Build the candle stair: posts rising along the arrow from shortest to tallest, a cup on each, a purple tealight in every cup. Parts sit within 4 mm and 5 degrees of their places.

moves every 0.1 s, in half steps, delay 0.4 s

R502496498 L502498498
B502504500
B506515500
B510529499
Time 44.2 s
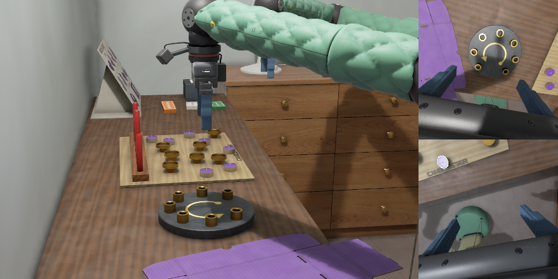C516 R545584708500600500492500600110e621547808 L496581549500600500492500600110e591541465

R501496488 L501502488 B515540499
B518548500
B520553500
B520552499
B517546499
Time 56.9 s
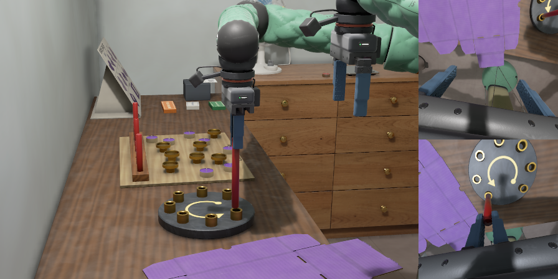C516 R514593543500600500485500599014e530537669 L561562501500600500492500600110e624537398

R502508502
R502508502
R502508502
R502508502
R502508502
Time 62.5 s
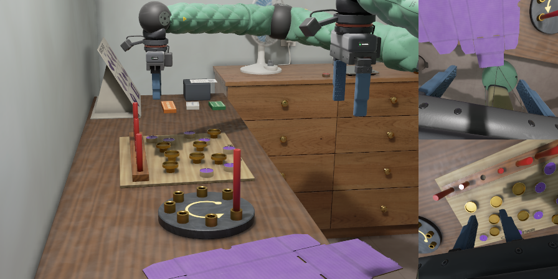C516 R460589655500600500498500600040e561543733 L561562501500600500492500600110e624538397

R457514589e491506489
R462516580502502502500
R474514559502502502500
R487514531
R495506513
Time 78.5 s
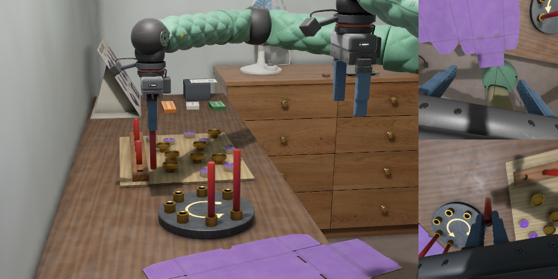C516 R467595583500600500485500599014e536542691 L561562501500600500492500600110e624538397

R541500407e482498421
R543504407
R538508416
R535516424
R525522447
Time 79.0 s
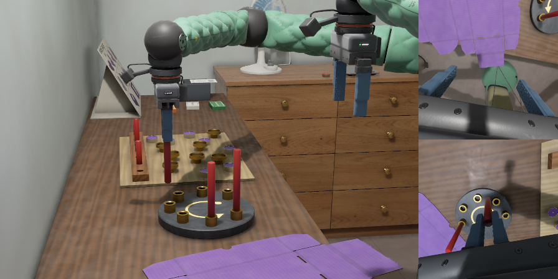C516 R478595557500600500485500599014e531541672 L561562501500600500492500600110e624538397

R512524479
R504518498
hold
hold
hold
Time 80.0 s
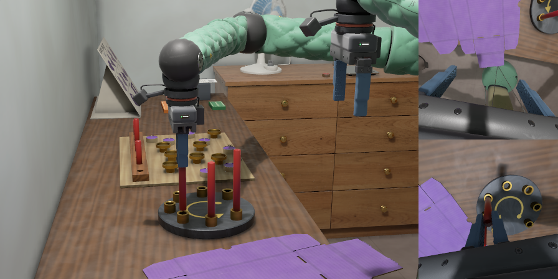C516 R485601539500600500485500599014e528544659 L561562501500600500492500600110e624538398

R502508502
R502508502
R502508502
R502508502
R502508504
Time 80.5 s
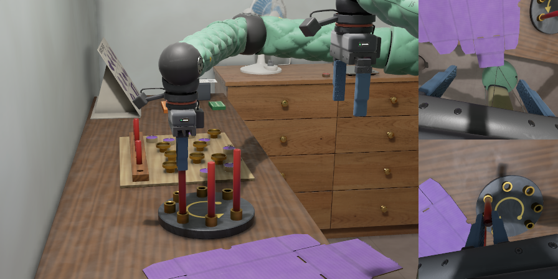C516 R485604540500600500485500599014e528545659 L561562501500600500492500600110e624537398

R502508504
R502508502
R502508502
R502506502
hold
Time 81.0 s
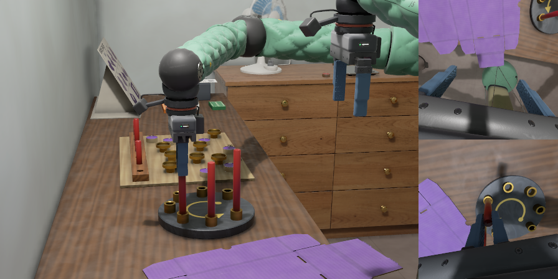C516 R485607540500600500485500599014e528547660 L561562501500600500492500600110e624538398

hold
R502498502500500500526
hold
hold
hold
R502488502
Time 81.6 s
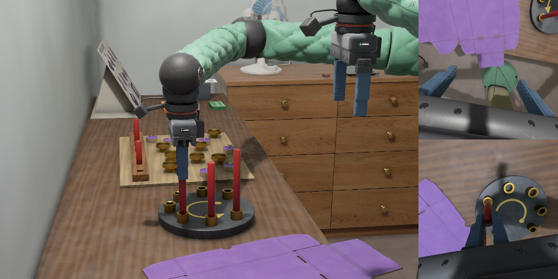C516 R485608540500600500485500599014e528547659 L561562501500600500492500600110e624538398

R502472502
R501458506
R501450510
R495454527
R484464558
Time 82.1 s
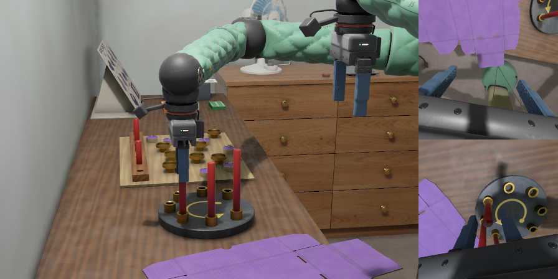C516 R485607540500600500485500599040e528546659 L561562501500600500492500600110e624537398

R477478587
R472486601e513500567
R470490604
R472492603
R472496605
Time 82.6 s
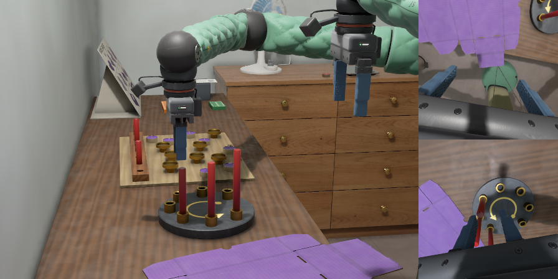C516 R482597549500600500485500599040e530542669 L561562501500600500492500600110e624537398

R470496606
R468498606
R470498604e519504550
R470500606
R472498603
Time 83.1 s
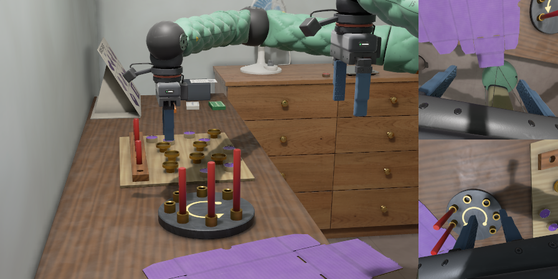C516 R474595577500600500485500599040e536542691 L561562501500600500492500600110e624537397

R472500605
R470500606
R472502601
R472504603e520506534
R470504606
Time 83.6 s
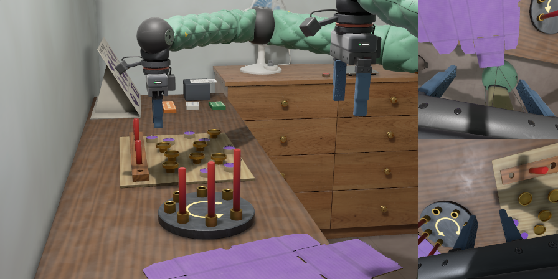C516 R465596605500600500485500599040e544544708 L561562501500600500492500600110e624538397

R470504606
R472506605
R472508603
R470510604
R472510601
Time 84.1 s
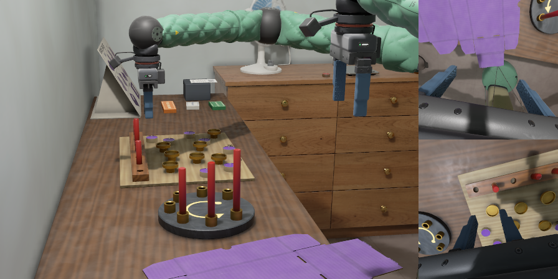C516 R457597634500600500485500599040e551546721 L561562501500600500492500600110e624538397

R472512601e505508510
R472516599
R478516581
R487518552
R494514523
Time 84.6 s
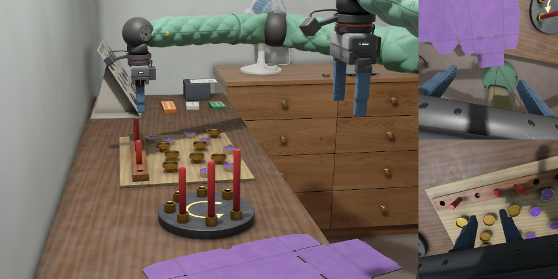C516 R448601662500600500485500599040e557548729 L561562501500600500492500600110e624538397

R499506510
hold
hold
hold
hold
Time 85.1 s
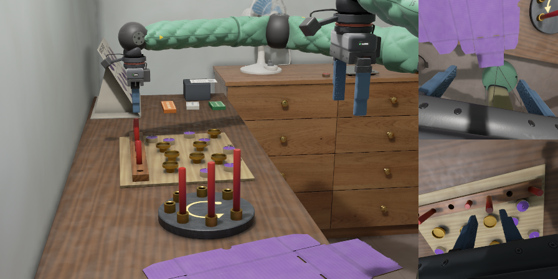C516 R444606678500600500485500599040e559550732 L561562502500600500492500600110e624538397

hold
R502498498
hold
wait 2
R502508500
R502522502
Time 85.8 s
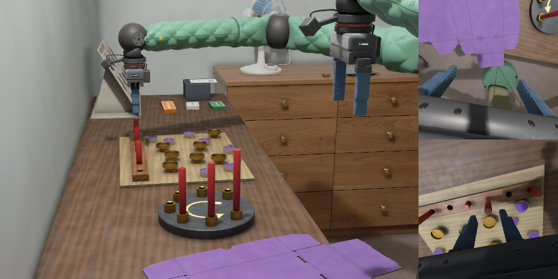C516 R444606678500600500485500599040e559550732 L561562501500600500492500600110e624538397

R502534502
R502538502
R502534500
R502524500
R502508500
R504500500
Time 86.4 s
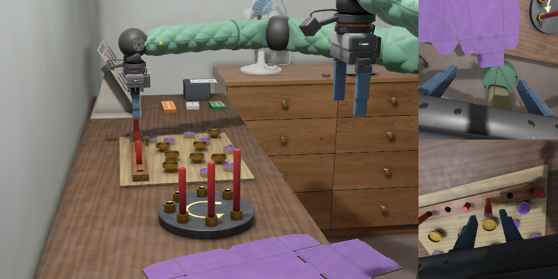C516 R444612678500600500485500599040e559554732 L561562501500600500492500600110e624538397

R504496500500500500467
hold
hold
hold
hold
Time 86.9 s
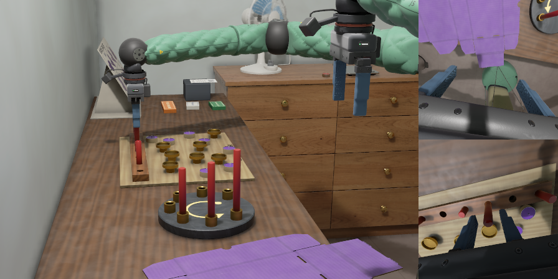C516 R444617678500600500485500599040e559555732 L561562501500600500492500600110e624538397

hold
R502494500
R502480500
R502460500
R503436494e486476483
R506420483e484468480
R515418454
